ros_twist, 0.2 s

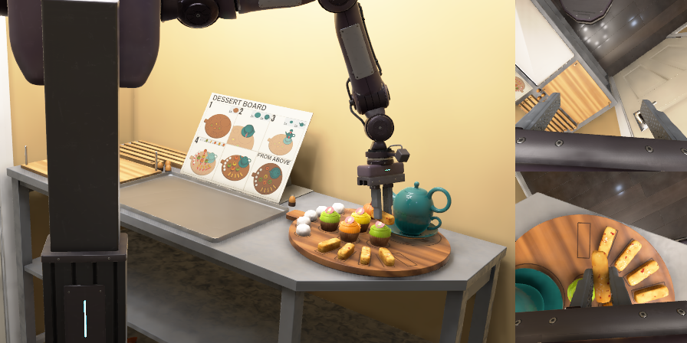R 29 -687 128, -22 -8 -97, -36 93 1, 20. L 512 189 592, 0 0 -100, 0 100 0, 110. Base. Camera -1384 -116 665, 94 -17 -29, -16 -99 5

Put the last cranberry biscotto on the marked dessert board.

right_twist: {linear: {x: -0.120, y: -0.156, z: -0.092}, angular: {x: 0.01, y: 0.00, z: -0.43}}
right_gripper: {position: 0.015}
left_twist: {linear: {x: 0.000, y: 0.000, z: 0.000}, angular: {x: 0.00, y: 0.00, z: 0.00}}
left_gripper: {position: 0.110}
cmd_vel: {linear: {x: 0.000, y: 0.000}, angular: {z: 0.00}}
